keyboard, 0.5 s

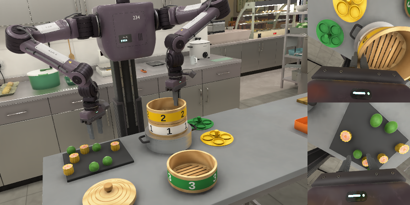R -299 480 1019, 0 100 0, -46 0 -89, 48. L 78 407 1142, 0 100 1, -61 1 -79, 7. Base. Camera 584, -3 33 94, 100 8 0

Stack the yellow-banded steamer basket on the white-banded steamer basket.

L> f3 z25
